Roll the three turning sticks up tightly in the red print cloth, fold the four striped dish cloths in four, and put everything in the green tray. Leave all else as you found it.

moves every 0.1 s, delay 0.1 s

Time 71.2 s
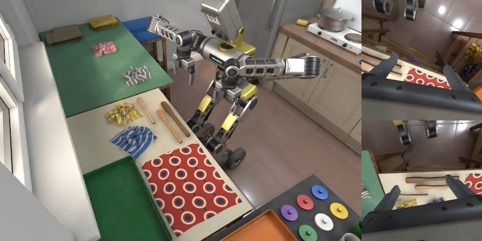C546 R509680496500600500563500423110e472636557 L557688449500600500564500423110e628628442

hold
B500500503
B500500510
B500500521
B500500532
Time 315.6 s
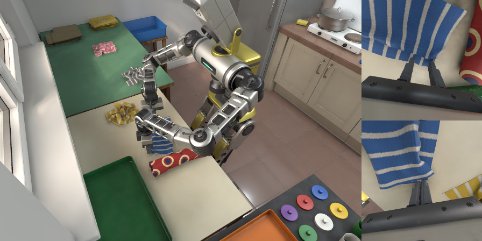C546 R468732474500600500403500475002e462685545 L465731421500600499515499401034e523666380

L500503500
L500502501
L500502502500500500495
L499502502
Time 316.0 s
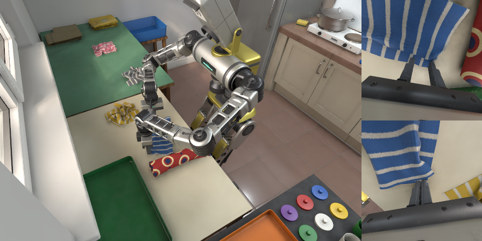C546 R468732474500600500403500475002e462685545 L465732421500600500515500401029e523666380

L500502502500500500497
L500502502
L500502502500500500496
L500502503
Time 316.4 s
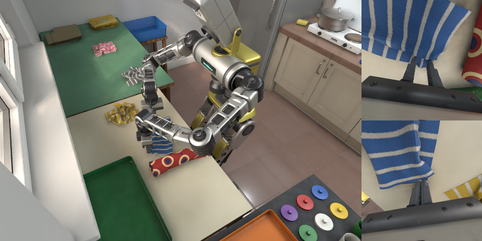C546 R468732474500600500403500475002e462685545 L465732422500600500515500401022e523666380

L500502503500500500496
hold
L500502502500500499497
L500502503
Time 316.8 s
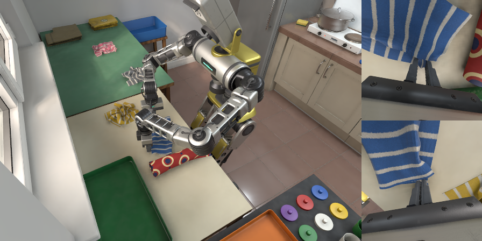C546 R468732474500600500403500475002e462685545 L465732423500600500515500401015e523666381

L499502503500500500496
L499502503
L500502503500500500494
L500502503500500500494
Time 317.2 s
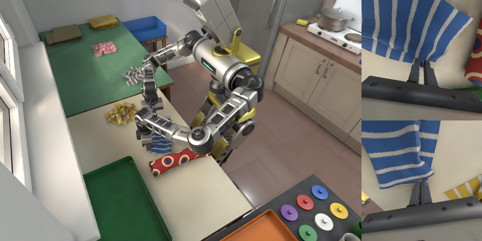C546 R468732474500600500403500475002e462685545 L465732424500600500515500401003e522666382

L500502502
L500502502
hold
L500502501
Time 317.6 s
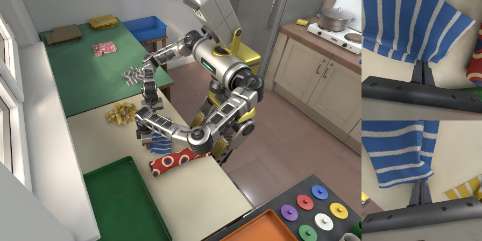C546 R468732474500600500403500475002e462685545 L465732425500600499515499401003e522666382

hold
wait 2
R501494500500493500500 L502495500500499500500
R502485500500486500500 L505486501500498500500
R502475500500483500495 L507475501500497500500
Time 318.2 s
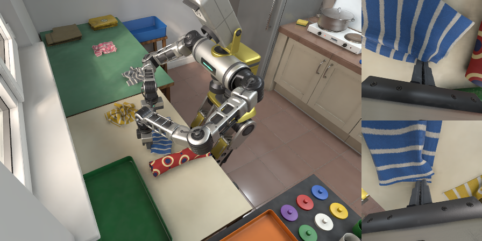C546 R468729474500600500406500465002e462684545 L466729425500600499517499401003e522665381

R503469500500483499500 L510469501501497500500
R504468500500485499500 L512469502501497499500
R505470501500487498500 L514470503501496498500
R508471502501490497500e490481495 L517471505501496497500
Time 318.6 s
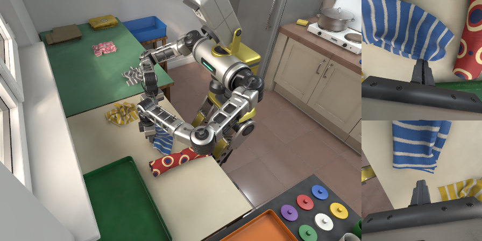C546 R470716474501600500416501445000e458679543 L471716426501600501522500402003e524660377

R510470504501492497500e487471497 L521470506501496496500
R512470506501493497500e487466500 L526469509501495496500
R515469507501493496500e489466499 L529468510501495496500
R517468508502493495500e490465500 L532468511501495496500
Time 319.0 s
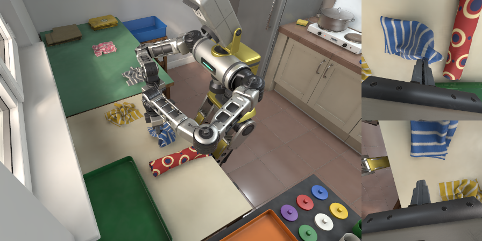C546 R475703476506600502423505436000e453666542 L481703429506600502528500404003e526655374

R518469509502493496500e492466499 L534468512502496496500
R519469510501493496500e494465502 L535468513502496496500e506477494
R519470510501493496500e496464502 L535469514501495496500e504470493
R519471509501493496500 L534470513501495496500
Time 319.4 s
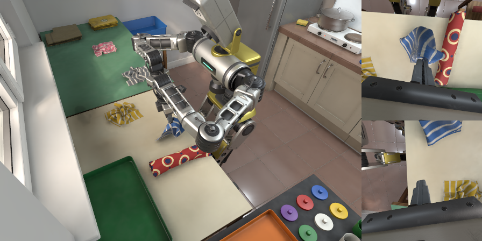C546 R483689480511599504431511428000e450650543 L496689434511599505535501406003e528646372

R519474509502493496500e500466501 L533472513502495496500e502491498
R517476509502493496500e501464503 L531475512502495495500e503486499
R515478508501493496500e503470503 L528478511502496495500
R514482507501493495500e503479502 L523481510501496496500
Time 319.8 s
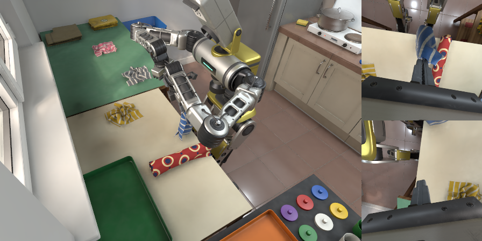C546 R490679484516598508440516422000e451637543 L510678439516598508541500409003e530639371

R511485505501493496500e502485500 L519485508501495496500
R508490503501493496500 L514489506502495496500
R505494502501493496500 L509493503502496496500
R502497501 L504497501
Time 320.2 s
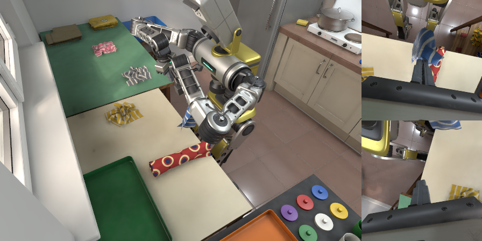C546 R494674485521597511449520416000e451633543 L516673442521597511547500412003e531636371

L501499501500499499500
hold
hold
hold
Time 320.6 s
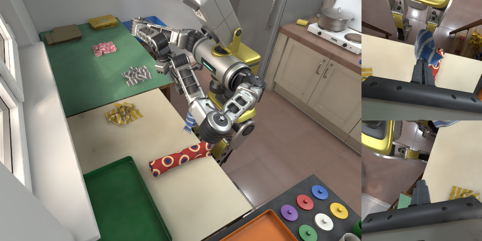C546 R494674485521597511450521416000e451633543 L516673442522597511548499412003e530636371

hold
hold
hold
hold
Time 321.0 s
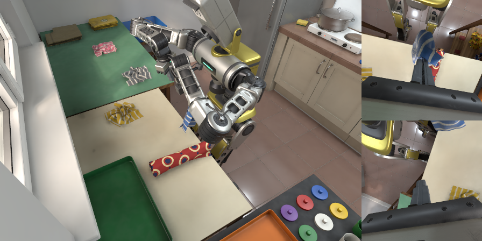C546 R494674485521597511450521416000e451633543 L516673442522597511548499412003e530636371

hold
hold
hold
hold
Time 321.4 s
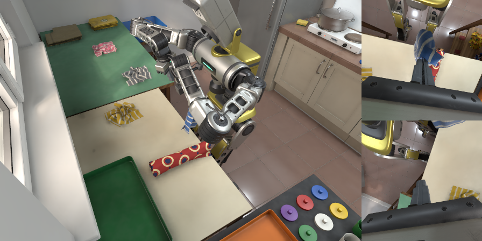C546 R494674485521597511450521416000e451633543 L516673442522597511548499412003e530636371

hold
hold
hold
hold
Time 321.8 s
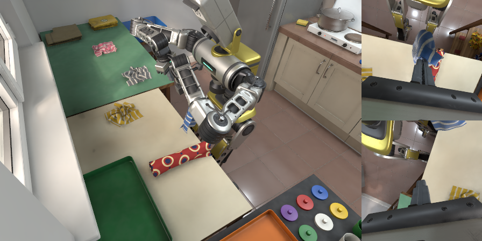C546 R494674485521597511450521416000e451633543 L516673442522597511548499412003e530636371

hold
hold
hold
hold
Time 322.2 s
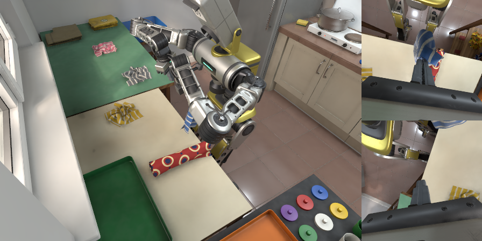C546 R494674485521597511450521416000e451633543 L516673442522597511548499412003e530636371

hold
hold
hold
hold
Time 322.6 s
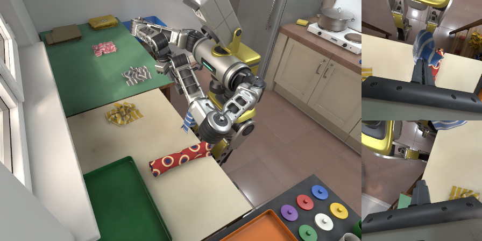C546 R494674485521597511450521416000e451633543 L516673442522597511548499412003e530636371

hold
hold
hold
hold
hold
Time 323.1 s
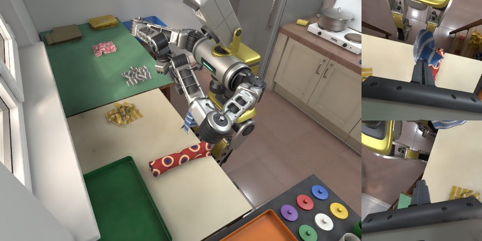C546 R494674485521597511450521416000e451633543 L516673442522597511548499412003e530636371

hold
hold
R500500500497492501510 L499500499500503501500
R499500500495485502508 L498500499500507502500
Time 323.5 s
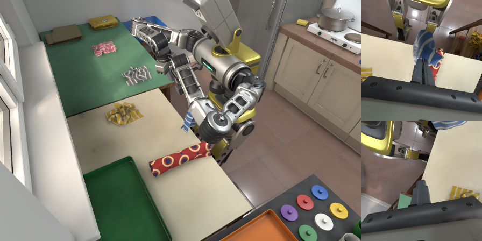C546 R494674485520597511454519413010e451633543 L516673442521597511546500411003e530636371

R497501500493482502500 L498499499500509503500
R496501500493482502500 L497498499500508503500
R494501499493482502504 L495498498500508503500
R493501498493482502507 L494498498500508503500e500494501
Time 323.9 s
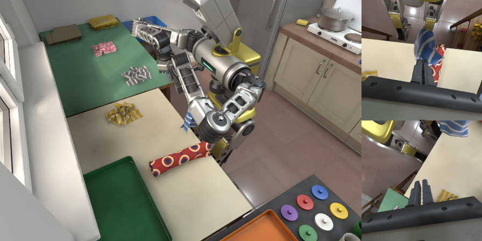C546 R492674485515599506478509403010e451635544 L515672441518598508535501406003e530636371

R492501498493482502500 L494497497499509502500e501488501
R492501499493482502503 L493496497499509502500e501488501
R491502498493482502500 L492496497500508503500e501492501
R489502497493483502503 L491496496500508503500e502492500
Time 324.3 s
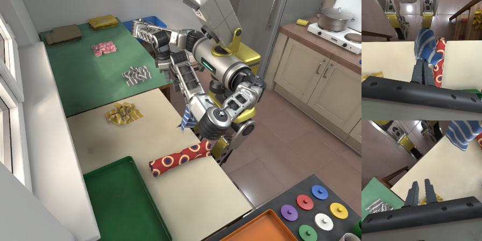C546 R489675485511599498505498400016e452638548 L512671440516599505523502403003e530632372

R489502497493483502500 L490496495500508503500e502492501
R488502497493482502504 L490495495500508503500e502492501
R488502497494482502500 L490495495500509503500e501495501
R487502497493482503503 L489495495499509503500e499496502
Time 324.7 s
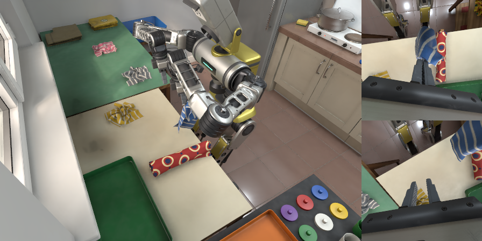C546 R484675483510599491530489405023e453642552 L508669438512599504510502401003e531629372

R487502497493482503500 L488495495499508502500e499496502
R486503497493482502503 L488494495500508502500e500494502
R486503495493482502500 L488495495500508503500e502492501
R486503495493482502503 L488495495500509503500e502492501
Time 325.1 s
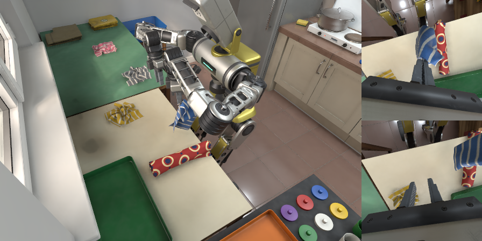C546 R478677482510598483555481418029e454645557 L502666436509600502498502400003e531627373

R487503496493482502500 L488495495499509503500e502492501
R487503496493482502503 L488494495499508503500e502492501
R487503495493482503500 L488494495500508503500
R487503495493482503504 L488495495500508503500
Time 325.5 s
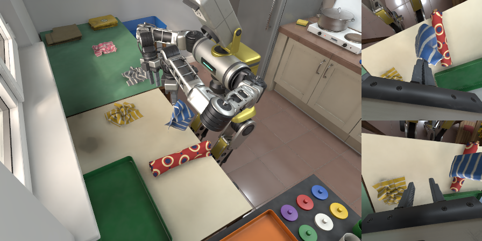C546 R472678480512596476575475438035e456648560 L497664434504600501485501401003e531624373

R488504495493482502500 L489495495500509503500e500497501
R489504495493482502500 L489495495499509502500e501494501
R489504494491484503500 L489495495500509502500e500496502
R489505493489486503505 L489496495500511502500e499499502
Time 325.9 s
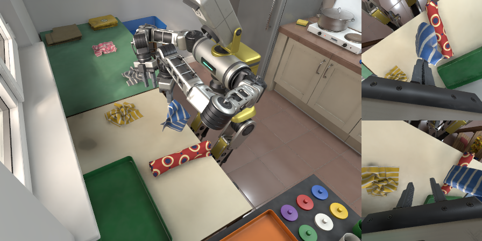C546 R467679478516594469589473462039e458651563 L492662432501600500472500404003e532623374

R489507492487487503500 L488495495500512501500e499497502
R489508490485488503500 L487495495500513500500e500491504
R489511488484489503500 L486494494500514500500e499493504
R489513487484489503504 L485494493500514500500e496498504
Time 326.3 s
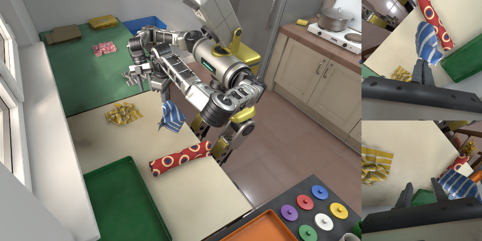C546 R463683473519586453595471485044e461655568 L487660429500600500454500411003e531620375

R489514486484489503500 L484494493500513500500e494501504
R489515485484489503503 L484494493500513500500e496496505
R489516484484489503500 L485494494500514500500e497495505
R490516484484489502500 L485494494500514500500e497494506
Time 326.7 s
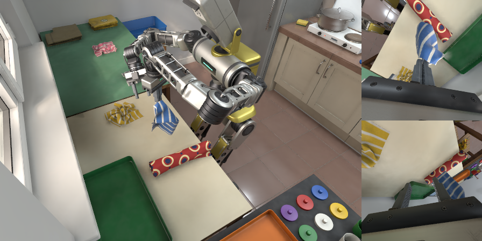C546 R458690467525574438596474507051e463660570 L480657427501600500437500422003e529619377

R491516484485489503500 L485494494500514500500e496495506
R491515485485489503504 L485494494500514501500e495496506
R492514486484489503500 L487495494500513501500e497495505
R493513487484489503503 L489496495500513500500e498493506
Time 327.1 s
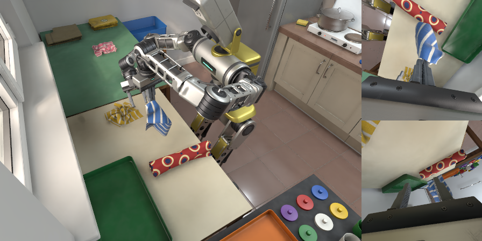C546 R454696461533560427594482528055e464668567 L474655424500600500423500436003e528617379

R494511489484489503500 L490496496500514500500e498495505
R495509491484489503500 L492497497500514500500
R497507494484489503500 L494498497500514500500
R499505496485490503500 L497499499500513500500
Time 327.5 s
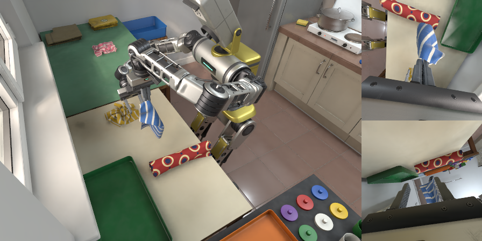C546 R452700457544543421589495546058e465677562 L470653423501600500411500454003e526617381

R499502498491494502500 L499499499
R500500500497498501503
hold
R500500500 L500500500500501500500
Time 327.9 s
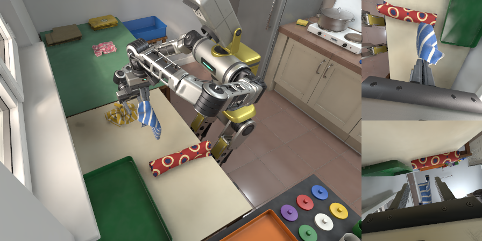C546 R452701456547537420586500551061e465679560 L470653422500600500409500459003e526617381

hold
L500500500500500500500
hold
hold
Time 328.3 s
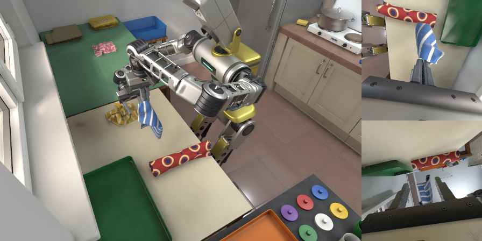C546 R451701456547538420586500551061e465679560 L470653422501600500408500460003e526617381

hold
hold
hold
hold
